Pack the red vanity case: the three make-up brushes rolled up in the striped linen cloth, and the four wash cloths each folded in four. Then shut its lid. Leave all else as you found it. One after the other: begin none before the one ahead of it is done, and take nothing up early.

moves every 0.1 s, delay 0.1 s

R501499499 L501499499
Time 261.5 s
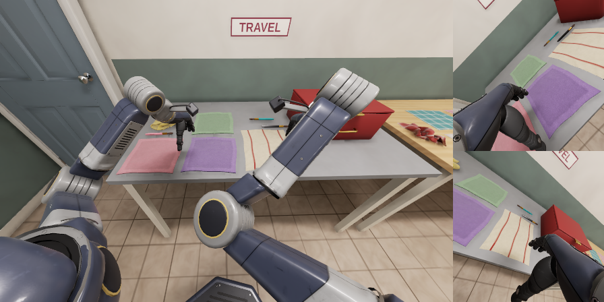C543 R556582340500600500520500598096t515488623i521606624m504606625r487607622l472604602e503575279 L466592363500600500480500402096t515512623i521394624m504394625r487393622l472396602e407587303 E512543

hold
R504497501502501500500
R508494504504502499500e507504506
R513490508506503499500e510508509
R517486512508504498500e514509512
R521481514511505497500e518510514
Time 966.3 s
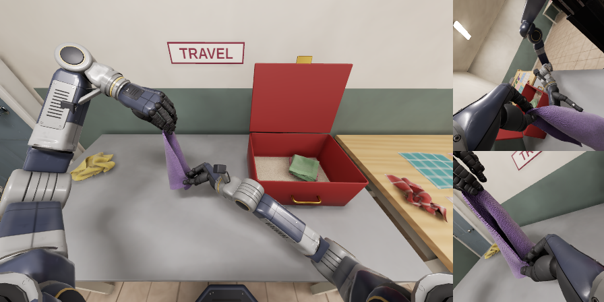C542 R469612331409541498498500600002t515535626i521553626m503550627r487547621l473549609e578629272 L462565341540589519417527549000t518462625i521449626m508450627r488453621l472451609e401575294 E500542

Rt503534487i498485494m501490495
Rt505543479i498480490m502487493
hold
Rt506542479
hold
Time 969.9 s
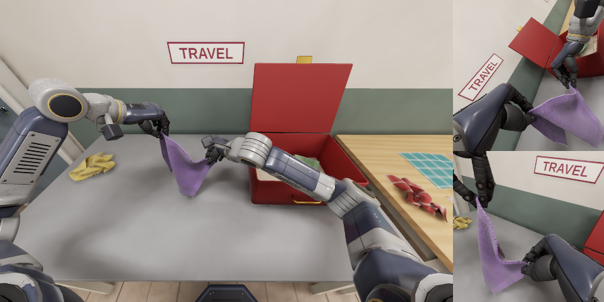C542 R489601346455589509485482597000t514537626i520553626m501551627r487547621l472549609e586594301 L452576349506595531435527429000t517462625i522449626m508449627r488453621l472451609e386580273 E500542

R505488508504500490500 L493508506497487497500e498498497
R506488508504500490500 L493508507498486497500
R505488508505500489500 L493509507498486497500
R505487509505501489500 L493510507498487497500
R504488509505501489500 L494511507498488497500
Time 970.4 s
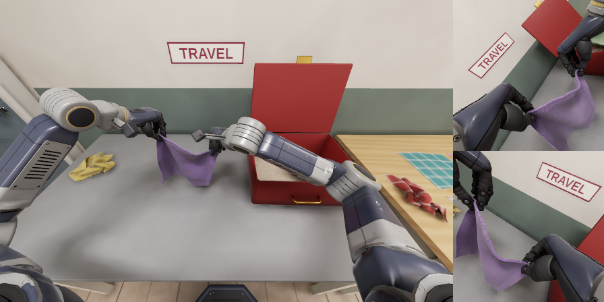C542 R492594352474595517481477596000t515537626i520553626m501551628r487547621l472549609e583582307 L448581353505596527457527414000t517462625i522449626m508449627r488453621l472451609e385581271 E500542

R504488509505501488500 L494513507498488497500
R503487509505501488500e491476507 L494513508499489496500
R503489507504501490500e493480505 L496511507499491497500
R502492504503500493500e495488503 L497507504499494498500
R502496502e496493502 L499503501500497499500
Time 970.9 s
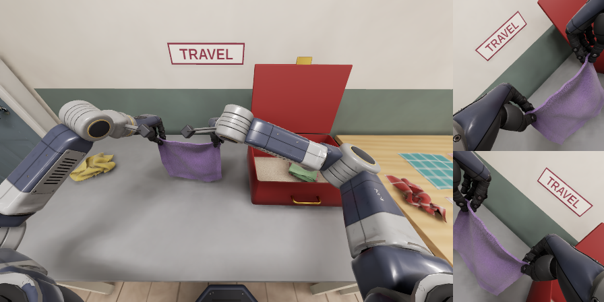C542 R494590357493597525478474594000t516538626i520554626m501550627r487547621l472549609e578572310 L445589357506597525475526407000t517462625i522449626m508449627r488453621l472451609e386584271 E500542

Re498498501
L502499499
Le500496500
hold
hold
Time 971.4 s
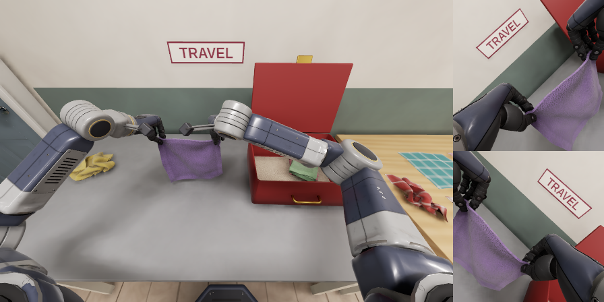C542 R494589357493597525477474594000t516538626i520554626m501550627r487547621l472549609e578571310 L444588358506596526476526407000t517462625i522449626m508449627r488453621l472451609e386584271 E500542

hold
hold
hold
hold
hold
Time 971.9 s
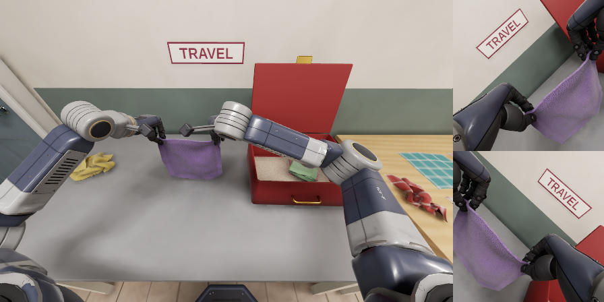C542 R494589357493597525477474594000t516538626i520554626m501550627r487547621l472549609e578571310 L444588358506596526476526407000t517462625i522449626m508449627r488453621l472451609e386584271 E500542

hold
hold
hold
hold
hold
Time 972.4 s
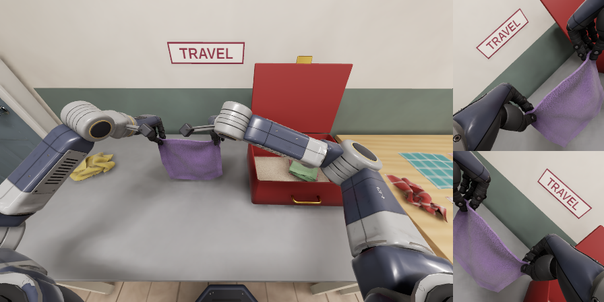C542 R494589357493597525477474594000t516538626i520554626m501550627r487547621l472549609e578571310 L444588358506596526476526407000t517462625i522449626m508449627r488453621l472451609e386584271 E500542

hold
hold
hold
hold
hold
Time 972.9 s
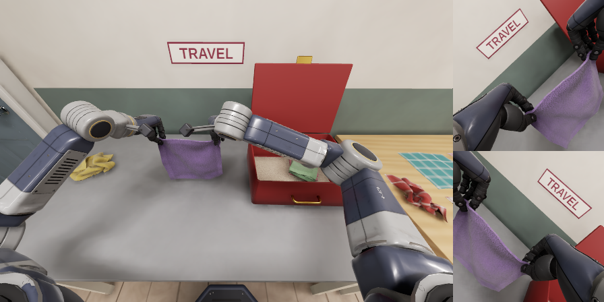C542 R494589357493597525477474594000t516538626i520554626m501550627r487547621l472549609e578571310 L444588358506596526476526407000t517462625i522449626m508449627r488453621l472451609e386584271 E500542

hold
hold
hold
hold
hold
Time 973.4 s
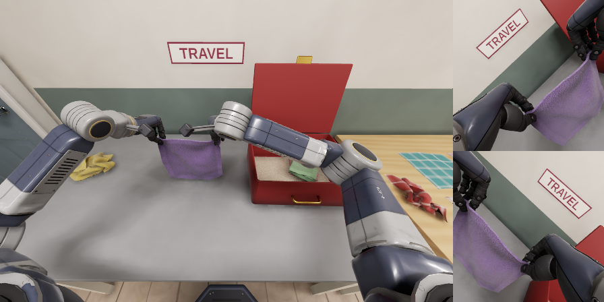C542 R494589357493597525477474594000t516538626i520554626m501550627r487547621l472549609e578571310 L444588358506596526476526407000t517462625i522449626m508449627r488453621l472451609e386584271 E500542

hold
hold
hold
hold
hold
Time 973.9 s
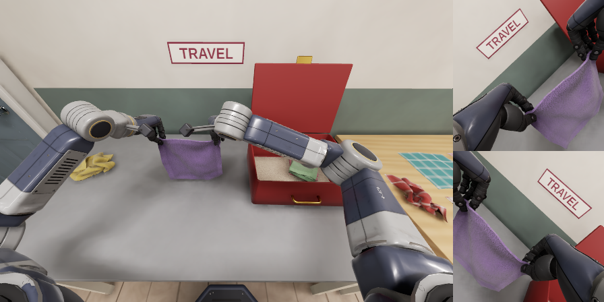C542 R494589357493597525477474594000t516538626i520554626m501550627r487547621l472549609e578571310 L444588358506596526476526407000t517462625i522449626m508449627r488453621l472451609e386584271 E500542

hold
hold
hold
hold
hold
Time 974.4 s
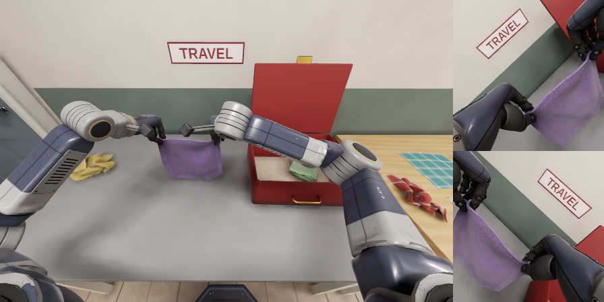C542 R494589357493597525477474594000t516538626i520554626m501550627r487547621l472549609e578571310 L444588358506596526476526407000t517462625i522449626m508449627r488453621l472451609e386584271 E500542

hold
hold
hold
hold
R502504499 L499504499
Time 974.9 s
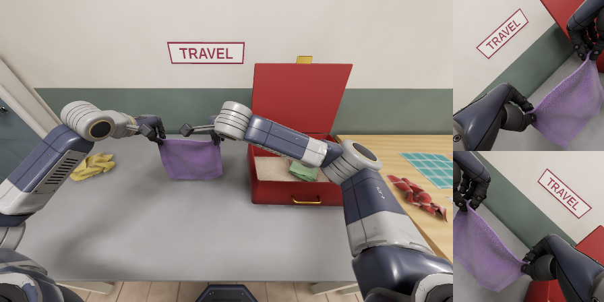C542 R494589357493597525477474594000t516538626i520554626m501550627r487547621l472549609e578571310 L444588358506596526476526407000t517462625i522449626m508449627r488453621l472451609e386584271 E500542

R503509499 L498509499
R502513498 L498513497
R502515495500501499500 L499515495499500500500
R502515491 L500515491
R501513486 L500513486
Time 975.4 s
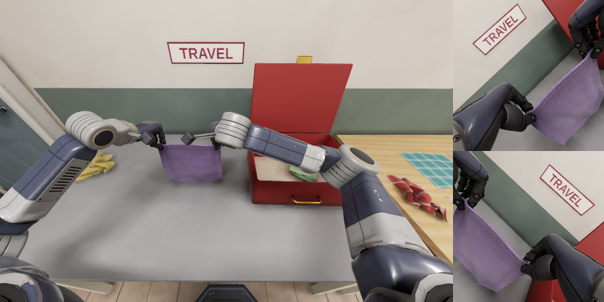C542 R494596355494597525478474594000t516539626i520554626m501550627r487547621l472549609e579575309 L443596356507597525476525406000t517462625i522449626m508449627r488453621l472451609e386589267 E500542

R501511484 L501510483
R501510482 L501509482e497508485
R501509482 L500509482
R501509482 L500509483
R501510483e503503499 L501509483
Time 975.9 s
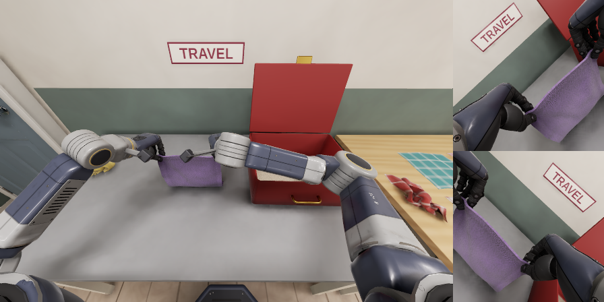C542 R494602346494597525478474594000t516539626i520554626m501550627r487547621l472549609e580579309 L443602347506597525476526406000t517462625i522449626m508449627r488453621l472451609e385595259 E500542

R501510483 L501510483500500500500
R501510484 L501510483
R501511484 L500510484
R501512484 L500511484
R501512485 L501512485
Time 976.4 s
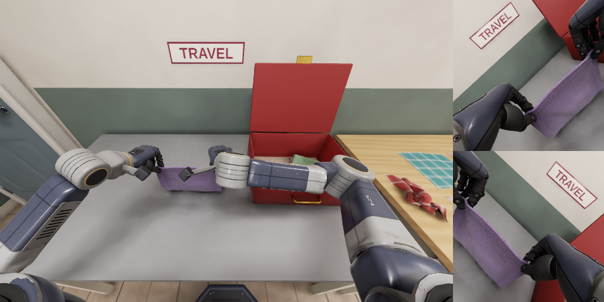C542 R494608338494597525478474594000t516539626i520554627m501550627r487547621l472549609e580582308 L443608338507597525476526406000t517462625i522449626m508449627r488453621l472451609e386601249 E500542

R501513485 L501513486e503509482
R501513486 L501513486
R501514486 L501513486
R501514486 L500514486
R501514487 L500514487
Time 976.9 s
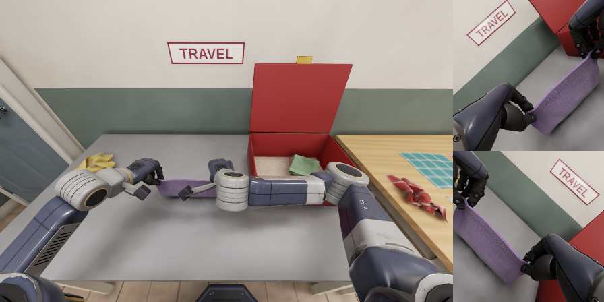C542 R494616330494597525478474594000t516539626i520554627m501550627r487547621l472549609e580588307 L443616331507597525476526406000t517462625i522449626m508449627r488453621l472451609e389608238 E500542

R501515488e500506498 L500515488
R501515488e500506498 L501515488
R501514488e500507498 L501514488
R501511491 L501511490
R501508494 L501507494
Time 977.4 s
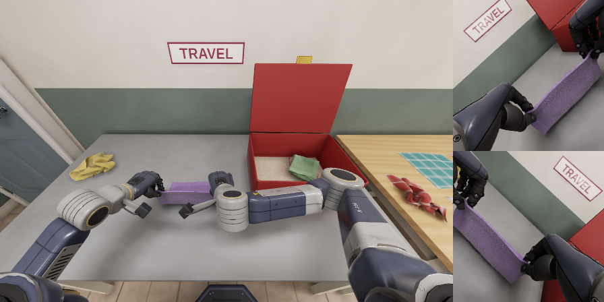C542 R494624325494597525478474594000t516539626i520554627m501549627r487547621l472549609e579591306 L443624325506597525476526406000t517462625i522449626m508449627r488453621l472451609e394613228 E500542

R501504496 L501503497
hold
hold
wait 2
R500500504 L500501503499500500500
R500501509499499500500 L500503508498500501500
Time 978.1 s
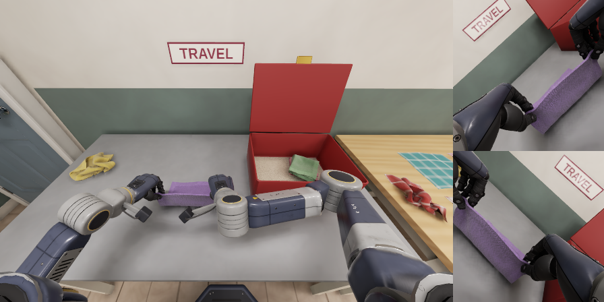C542 R494625324494597525478474594000t516539626i520554627m501549627r487547621l472549609e579592305 L443625325506597525476525406000t517462625i522449626m508449627r488453621l472451609e395613228 E500542

R501503514497499500500 L500504513497500501500
R501505517496500499500 L501505515497500501500
R501506518496500499500e503496500 L501506516497500501500
R501506516496500500500e503496500 L500507516497500501500
R501506516496500500500 L500507515496500501500
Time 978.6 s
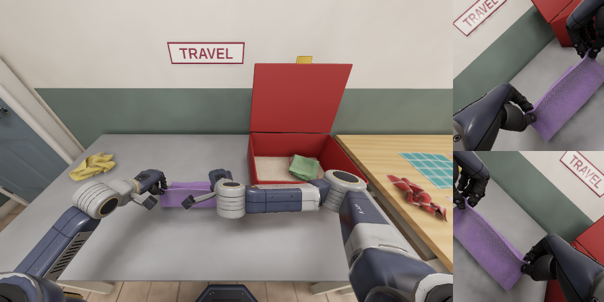C542 R494628333496598519477481595000t516539626i520554626m501549627r487547621l472549609e581591305 L443628332505598519475519405000t517462625i522449626m508449627r488453621l472451609e392612239 E500542

R501508515496500499500 L501508515495500501500
R501509515496500499500 L501509515495500502500
R500510515495500499500 L500510515496500502500
R500511514495500499500 L501511514496500501500
R501512514495500499500 L501512513495500501500
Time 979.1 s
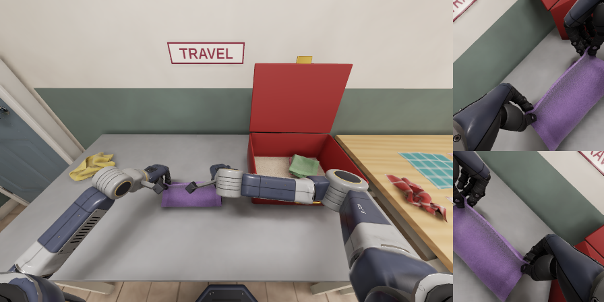C542 R494633341498599510477490597000t516539626i520554626m502549627r487547621l472549609e580591305 L443634341503600510475510404000t517462625i522449626m508449627r488453621l472451609e392609251 E500542

R501512513495500499500 L501512512495499502500e499493519
R501512512495500499500 L501512512496499502500
R501513511496500499500e496499502 L501513511496500501500
R501514510496500499500 L501514510495500501500
R501515510496500499500 L500514509495500502500
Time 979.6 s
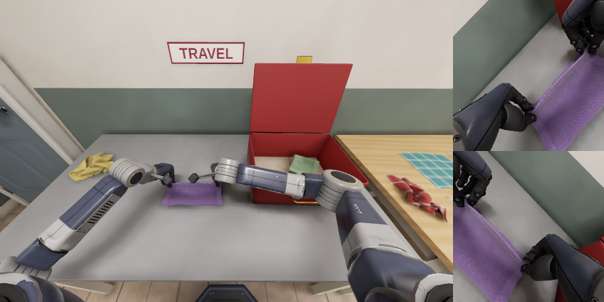C542 R494641348500600500476500597000t516539626i520554627m502549627r487547621l472549609e578592305 L443641348500600500475500403000t517462625i522449626m508449627r488453621l472451609e393607261 E500542

R501515509496500499500 L500514508496500502500
R501512506496500499500 L501512506497500501500
R501508503 L501508503498500500500
R501503501499500500500 L500503500
L501500499
